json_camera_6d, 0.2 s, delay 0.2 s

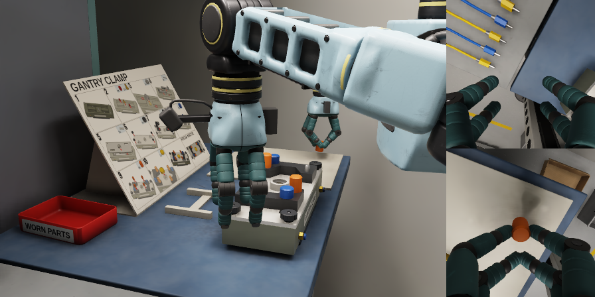R 274 -13 1279, 0 98 20, 100 0 1, 14, tips 19 -15 129, 19 16 130, -19 4 126, -19 -5 126. L 16 71 580, 0 96 27, -12 -26 96, 52, tips 18 34 131, 19 -34 131, -19 -34 131, -19 34 131. Base. Camera 370, 0 -96 -26
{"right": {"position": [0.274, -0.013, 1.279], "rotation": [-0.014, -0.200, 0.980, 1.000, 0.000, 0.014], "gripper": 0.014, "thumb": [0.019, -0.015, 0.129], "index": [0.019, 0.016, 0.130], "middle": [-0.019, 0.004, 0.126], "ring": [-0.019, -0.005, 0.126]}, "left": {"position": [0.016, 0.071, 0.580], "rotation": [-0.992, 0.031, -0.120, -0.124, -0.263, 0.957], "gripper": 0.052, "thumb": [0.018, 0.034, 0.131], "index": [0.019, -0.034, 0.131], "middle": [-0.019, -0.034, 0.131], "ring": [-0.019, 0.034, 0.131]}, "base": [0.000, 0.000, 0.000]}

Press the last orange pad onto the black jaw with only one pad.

{"right": {"position": [0.184, -0.028, 1.213], "rotation": [-0.015, -0.198, 0.980, 1.000, -0.002, 0.015], "gripper": 0.000, "thumb": [0.019, 0.013, 0.113], "index": [0.019, -0.027, 0.098], "middle": [-0.019, -0.027, 0.101], "ring": [-0.019, 0.025, 0.102]}, "left": {"position": [0.015, 0.071, 0.580], "rotation": [-0.992, 0.032, -0.120, -0.124, -0.263, 0.957], "gripper": 0.052, "thumb": [0.018, 0.034, 0.131], "index": [0.019, -0.034, 0.131], "middle": [-0.019, -0.034, 0.131], "ring": [-0.019, 0.035, 0.131]}, "base": [0.000, 0.000, 0.000]}
